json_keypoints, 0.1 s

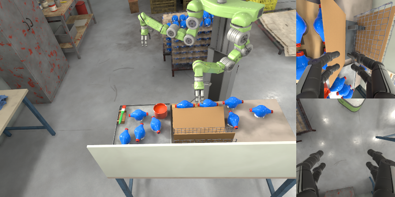R 261 -650 284, 0 0 -100, 84 55 0, 111, tips 19 -64 146, 18 64 147, -18 64 147, -18 -64 147. L 514 222 244, 39 40 -83, 58 59 56, 29, tips 18 23 147, 18 -23 147, -18 -23 146, -18 23 146. Base. Camera 1358 822 1396, -38 -57 -73, -74 66 -12
{"right": {"points": [261.4, -650.1, 404.3, 206.3, -686.1, 284.3, 316.3, -614.0, 284.2], "thumb": [18.7, -63.8, 146.4], "index": [18.4, 63.6, 146.9], "middle": [-18.4, 63.7, 146.8], "ring": [-18.4, -63.7, 146.7]}, "left": {"points": [466.4, 174.7, 343.2, 527.9, 236.8, 257.3, 499.3, 207.5, 229.8], "thumb": [18.4, 22.7, 146.6], "index": [18.4, -22.6, 146.6], "middle": [-18.4, -23.0, 146.3], "ring": [-18.4, 22.6, 146.4]}, "base": [0.0, 0.0, 0.000]}

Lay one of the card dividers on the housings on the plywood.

{"right": {"points": [261.2, -649.8, 404.4, 205.9, -686.0, 284.4, 316.5, -613.5, 284.3], "thumb": [18.7, -64.5, 146.3], "index": [18.4, 64.2, 146.9], "middle": [-18.4, 64.0, 146.8], "ring": [-18.4, -62.9, 146.5]}, "left": {"points": [423.8, 130.7, 306.8, 493.5, 201.7, 235.2, 467.7, 175.5, 201.5], "thumb": [18.4, 22.9, 146.7], "index": [18.4, -23.0, 146.7], "middle": [-18.4, -23.3, 146.4], "ring": [-18.4, 23.0, 146.5]}, "base": [0.1, 0.1, 0.000]}
